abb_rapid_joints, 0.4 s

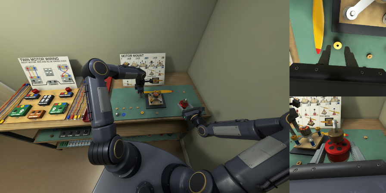R joints 19 42 11 130 -42 -53 -18, 504 -99 132, 78 57 -26, 59 -81 0, 57. L joints 18 48 22 84 -44 58 -42, 543 246 59, 0 0 -100, -91 -41 0, 34. Torso joints 569. Base. Head 20 52. Camera 45 26 716, 58 21 -79, 35 -94 0
T_ROB_R: MoveAbsJ [19.4,42.3,10.7,129.7,-41.8,-53.0,-17.7], vmax, fine, tool0;
T_ROB_R: g_MoveTo 57.3;
T_ROB_L: MoveAbsJ [18.2,47.5,22.2,84.2,-44.0,58.1,-42.0], vmax, fine, tool0;
T_ROB_L: g_MoveTo 33.7;
Set_torso [568.9];
Set_base [0.0,0.0,0.0];
Set_head [20.2,51.7];

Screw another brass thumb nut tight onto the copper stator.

T_ROB_R: MoveAbsJ [19.4,42.2,10.7,129.8,-41.8,-53.0,-17.7], vmax, fine, tool0;
T_ROB_R: g_MoveTo 47.4;
T_ROB_L: MoveAbsJ [18.6,49.3,21.9,84.1,-45.2,56.7,-41.3], vmax, fine, tool0;
Set_head [20.1,51.6];
